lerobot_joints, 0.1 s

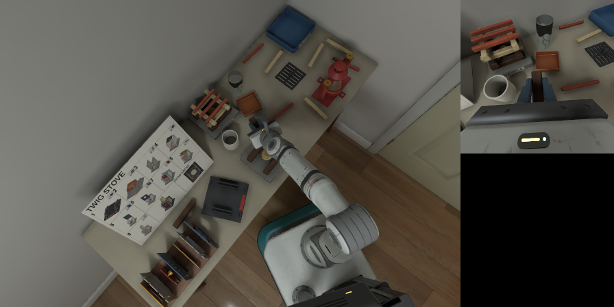R joints -4 0 132 58 0 121, 564 39 103, 74 6 -67, 9 -100 1, 21. Torso joints 302. Camera 142 218 1340, 28 -4 -96, -42 -90 -9
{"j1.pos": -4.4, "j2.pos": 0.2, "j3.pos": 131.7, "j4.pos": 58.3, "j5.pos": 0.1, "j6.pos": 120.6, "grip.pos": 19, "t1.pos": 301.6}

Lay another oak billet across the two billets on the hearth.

{"j1.pos": -4.2, "j2.pos": -1.7, "j3.pos": 133.4, "j4.pos": 67.3, "j5.pos": 3.5, "j6.pos": 109.0, "grip.pos": 12, "t1.pos": 301.6}
